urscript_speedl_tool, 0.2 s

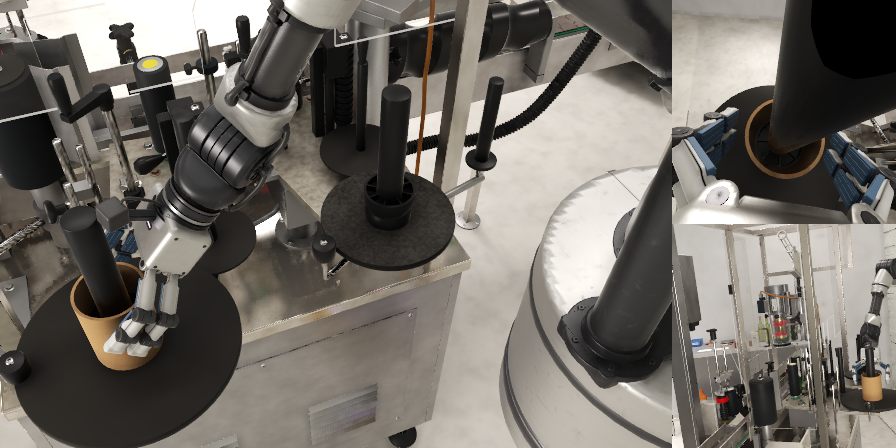R -263 634 461, -62 74 -26, -39 0 92, 120. Camera 1755, 0 73 68, 100 1 0

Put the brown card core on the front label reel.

speedl(in_tool([0.002, -0.004, 0.002, 0.00, 0.00, 0.00]), a=5)
rq_move(85)
